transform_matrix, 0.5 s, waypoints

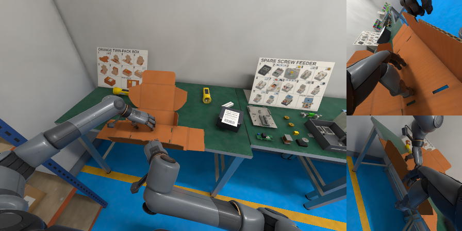R 390 135 853, 24 1 -97, 80 56 21, 60, tips 17 9 124, 27 85 125, 6 85 124, -16 85 121. L 577 245 820, 26 -1 -97, -10 99 -3, 70, tips 16 -3 123, 27 -89 124, 6 -89 124, -16 -90 121. Base. Head 9 43. Camera 128 12 1355, 72 12 -68, 16 -99 0
right matrix: -0.547 0.801 0.242 0.390 0.828 0.561 0.014 0.135 -0.125 0.208 -0.970 0.853; gripper: 0.060; thumb: 0.017 0.009 0.124; index: 0.027 0.085 0.125; middle: 0.006 0.085 0.124; ring: -0.016 0.085 0.121
left matrix: -0.961 -0.100 0.257 0.577 -0.106 0.994 -0.008 0.245 -0.255 -0.035 -0.966 0.820; gripper: 0.070; thumb: 0.016 -0.003 0.123; index: 0.027 -0.089 0.124; middle: 0.006 -0.089 0.124; ring: -0.016 -0.090 0.121
base: 0.000 0.000 0.000
head: 0.159 0.750

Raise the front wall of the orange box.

right matrix: -0.619 0.762 0.190 0.396 0.774 0.633 -0.018 0.096 -0.134 0.136 -0.982 0.845; gripper: 0.075; thumb: 0.017 0.001 0.124; index: 0.028 0.092 0.125; middle: 0.006 0.093 0.124; ring: -0.017 0.095 0.121
left matrix: -0.965 -0.102 0.243 0.576 -0.106 0.994 -0.004 0.247 -0.241 -0.030 -0.970 0.804; gripper: 0.067; thumb: 0.017 -0.006 0.124; index: 0.027 -0.088 0.125; middle: 0.006 -0.089 0.125; ring: -0.017 -0.090 0.121
head: 0.162 0.749
